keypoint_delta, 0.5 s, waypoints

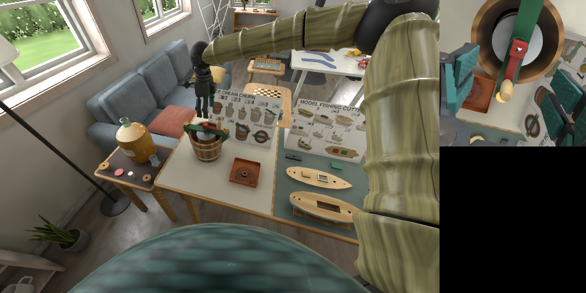R -64 455 623, 0 100 1, 27 -1 96, 78. Base. Head 1 49. Camera 1540, 0 75 66, 100 0 0

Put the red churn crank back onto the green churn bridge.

R566468433500500499500501499 B500500500
